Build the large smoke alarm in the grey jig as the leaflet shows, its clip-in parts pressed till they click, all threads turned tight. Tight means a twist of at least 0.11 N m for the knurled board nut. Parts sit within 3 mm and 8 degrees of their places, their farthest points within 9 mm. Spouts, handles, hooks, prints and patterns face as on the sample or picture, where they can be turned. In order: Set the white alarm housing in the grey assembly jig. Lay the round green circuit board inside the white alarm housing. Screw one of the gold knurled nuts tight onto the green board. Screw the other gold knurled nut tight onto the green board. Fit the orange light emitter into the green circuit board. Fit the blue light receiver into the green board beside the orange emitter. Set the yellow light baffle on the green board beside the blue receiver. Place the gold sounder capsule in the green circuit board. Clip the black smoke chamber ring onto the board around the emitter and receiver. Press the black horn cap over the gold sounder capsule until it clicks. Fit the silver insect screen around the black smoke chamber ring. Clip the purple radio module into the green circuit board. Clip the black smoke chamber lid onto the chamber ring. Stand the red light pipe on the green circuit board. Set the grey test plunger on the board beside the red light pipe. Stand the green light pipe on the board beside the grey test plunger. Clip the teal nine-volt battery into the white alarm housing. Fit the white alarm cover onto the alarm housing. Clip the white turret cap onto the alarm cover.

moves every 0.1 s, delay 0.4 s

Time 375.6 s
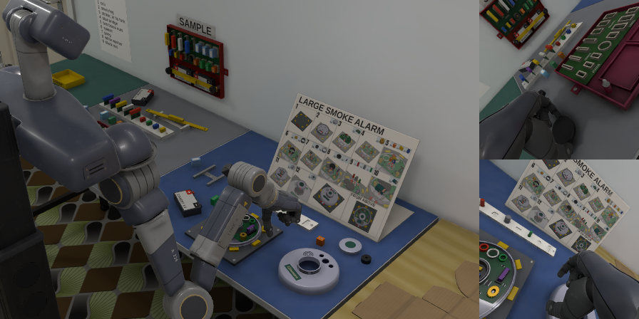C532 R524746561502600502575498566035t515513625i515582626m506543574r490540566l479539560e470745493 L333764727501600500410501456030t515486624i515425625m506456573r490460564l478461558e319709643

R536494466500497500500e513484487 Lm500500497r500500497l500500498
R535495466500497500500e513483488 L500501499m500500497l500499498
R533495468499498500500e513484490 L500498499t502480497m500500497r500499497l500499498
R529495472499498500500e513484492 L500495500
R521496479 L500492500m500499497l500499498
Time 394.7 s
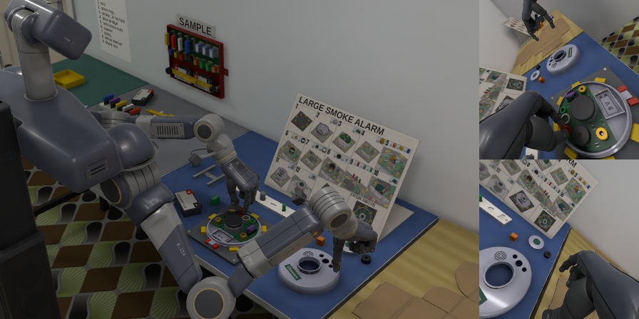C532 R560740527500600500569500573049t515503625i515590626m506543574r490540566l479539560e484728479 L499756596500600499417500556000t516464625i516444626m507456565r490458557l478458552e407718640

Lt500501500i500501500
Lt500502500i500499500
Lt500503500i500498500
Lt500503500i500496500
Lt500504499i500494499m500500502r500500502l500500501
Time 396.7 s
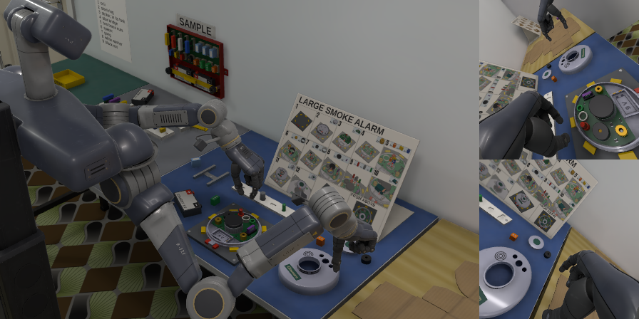C532 R560740527500600500569500573049t515503625i515590626m506543574r490540566l479539560e484728479 L504748604501600499414502551010t515471625i515436626m506457573r490460566l479461560e409712642

L515504526500495499500
L514508525500495499500
L508512516500496499500
L503510507
hold
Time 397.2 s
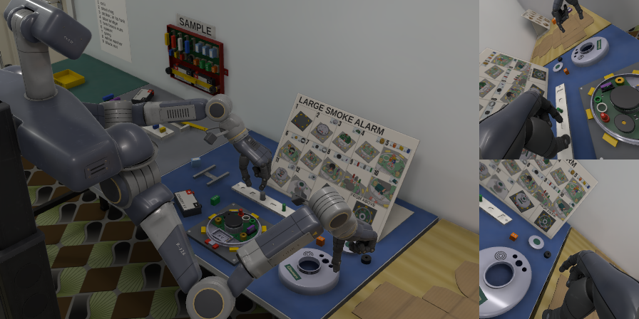C532 R560740527500600500569500573049t515503625i515590626m506543574r490540566l479539560e484728479 L509747613502600498411503546012t515473625i515434626m506457574r490460566l479461560e411710642

hold
hold
hold
hold
hold
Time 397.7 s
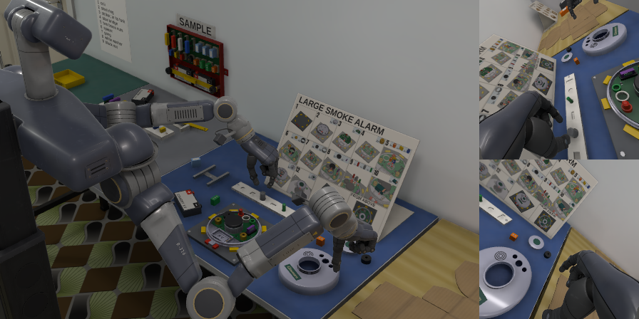C532 R560740527500600500569500573049t515503625i515590626m506543574r490540566l479539560e484728479 L514752621503600498409504541012t515473625i515434626m506457574r490460566l479461560e413710640

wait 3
L499500500
L498505500
L498511500
L498513500
L498512500
L498511500
L499509500
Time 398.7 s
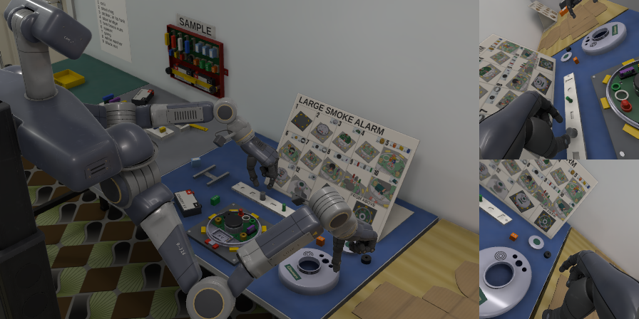C532 R560740527500600500569500573049t515503625i515590626m506543574r490540566l479539560e484728479 L514754621503600498409504541012t515473625i515434626m506457574r490460566l479461560e413711640

hold
L498501500
hold
Lt500493500i500505500
hold
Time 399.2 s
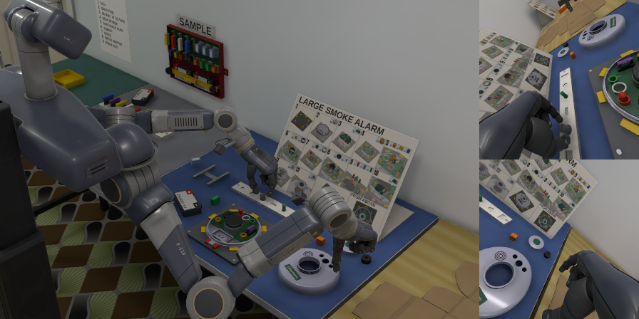C532 R560740527500600500569500573049t515503625i515590626m506543574r490540566l479539560e484728479 L514760621503600498409504541012t515473625i515434626m506457574r490460566l479461560e412714638

Li500506500
Lt500495500i501506500
Lt500497499i500504499
Lt501492497i501508497m500500498r500500498l500499498
L499498500m500500497r500500497l501500497
L499494500t501490497i502509497e502494503
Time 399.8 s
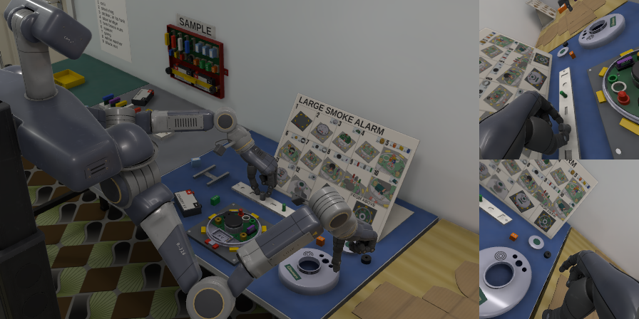C532 R560740527500600500569500573049t515503625i515590626m506543574r490540566l479539560e484728479 L514760621503600498409504541005t515467625i515438626m506457574r490460566l479461560e412714638

L499491500i501508498m500500497r500500497l501499498
L498490500m500500497r500500497l500500498
L498493499m500500497l500500498
Li501509497m500500497r500500497l500500498
hold
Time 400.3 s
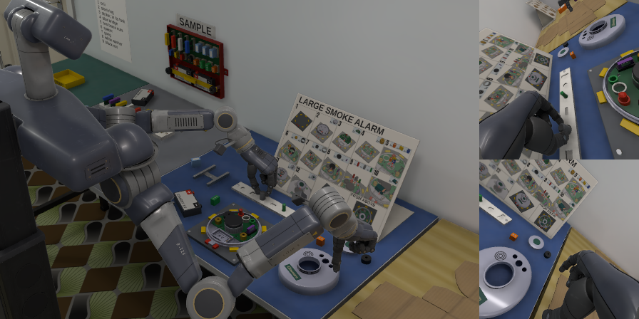C532 R560740527500600500569500573049t515503625i515590626m506543574r490540566l479539560e484728479 L514759621503600498409504541003t515466624i516440625m506457571r490460563l479461557e412713639

L499499500m500500497r500499498l500499498
hold
L498495500
L498489499t500491498m500499499r500499499l500499499
L496481494500498500500
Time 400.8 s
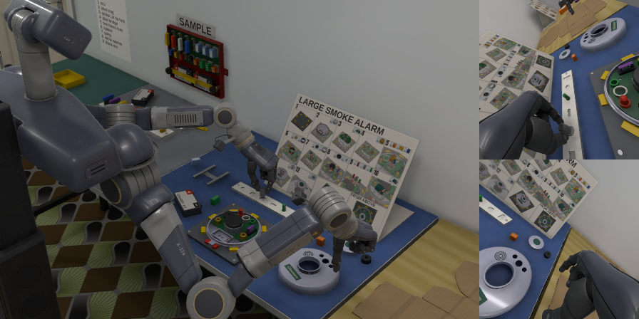C532 R560740527500600500569500573049t515503625i515590626m506543574r490540566l479539560e484728479 L514757621503600498409504540003t515466624i516440626m506456567r490460560l479460554e412712640

L492474484500494500500
L489476475500491500500
L486484471500490500500
L487491473500491500500
L491496482500494500500
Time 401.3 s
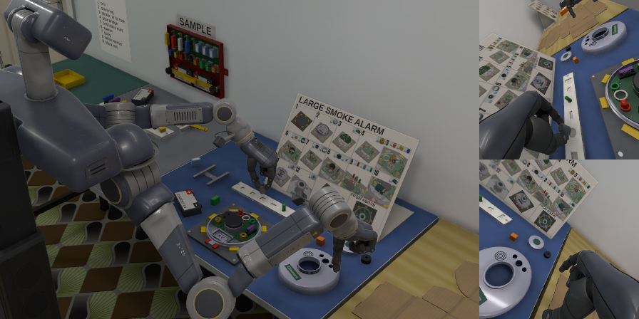C532 R560740527500600500569500573049t515503625i515590626m506543574r490540566l479539560e484728479 L514752620503600498408504539004t515466625i516440626m506456565r490458558l478459552e412711641

L494498487500496500500e501498500
L494499487500496500500
L491499481500494500500
L486501472499490500500
L486505470499490500500
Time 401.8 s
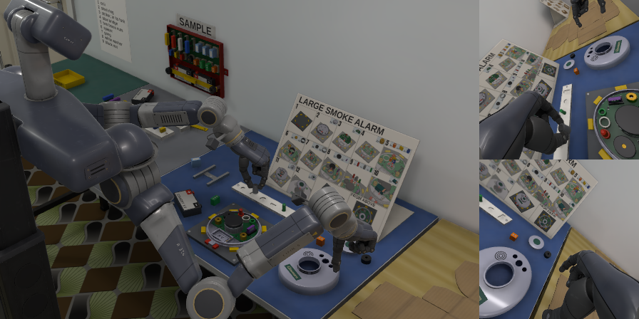C532 R560740527500600500569500573049t515503625i515590626m506543574r490540566l479539560e484728479 L508745607504600499403504525004t514466625i516440626m506455565r490458558l478459552e410711642

L489512476500492500500
L493516486500495500500
L496515495500498500500e499505497
L498511499t502491498i501508498
hold
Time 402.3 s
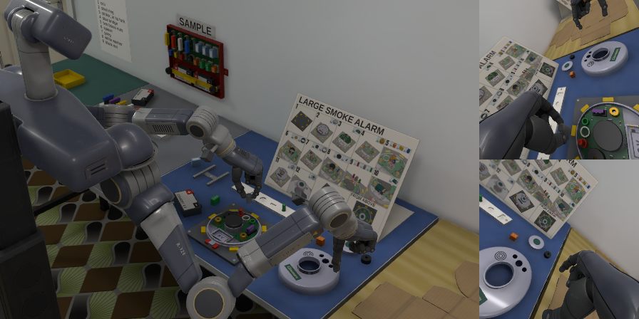C532 R560740527500600500569500573049t515503625i515590626m506543574r490540566l479539560e484728479 L503746595504600499401504511004t514466625i516440626m506455565r490458558l478459552e411713640

hold
hold
hold
hold
L499502500500500501500
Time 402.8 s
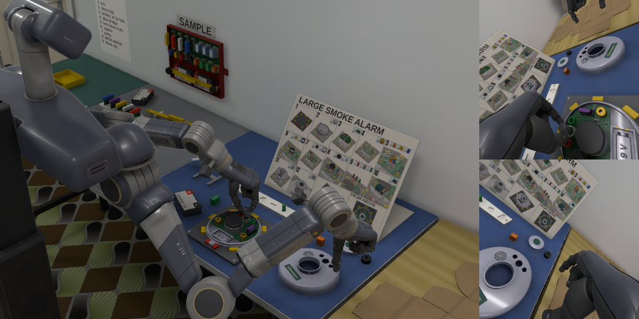C532 R560740527500600500569500573049t515503625i515590626m506543574r490540566l479539560e484728479 L502752592504600499400504507004t515466625i515440626m506455565r490458558l478459552e410716639

L499505500
L499507500500500501500
L499507500
L499506500
L498505500
hold
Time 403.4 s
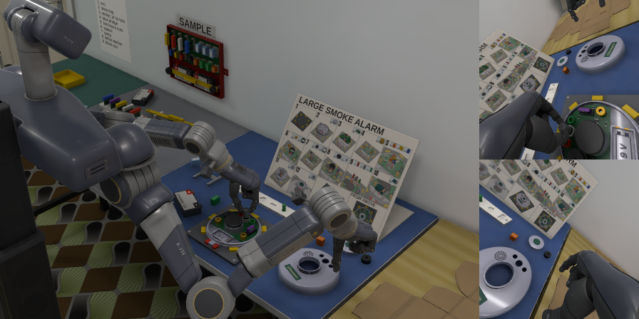C532 R560740527500600500569500573049t515503625i515590626m506543574r490540566l479539560e484728479 L502753592503600499400503507004t515466625i515440626m506455565r490458558l478459552e410716638

hold
hold
Lt501496499i501505499
Lt500501500i500501500
Lt500502500i500499500
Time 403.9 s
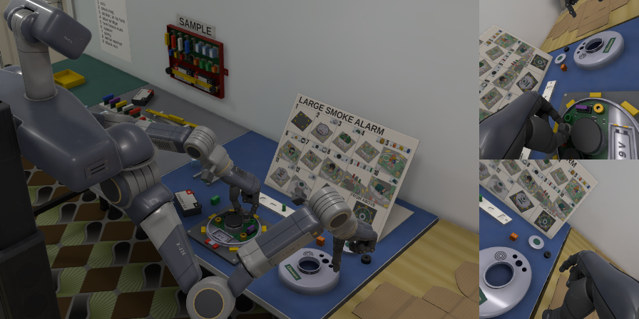C532 R560740527500600500569500573049t515503625i515590626m506543574r490540566l479539560e484728479 L502757592502600499400502507003t515466625i515440626m506455565r490458558l478459552e410718638

Lt500503500i500497500
Lt500503500i499496500
Lt500504500i499495500m500500502r500500502l500500502
Li499498499r500501504l500501504
Li500500499m500502505
Lt500500499m500502505r500500504l501502504
Lm500500503r500500503
L499496499m500500502l501501503
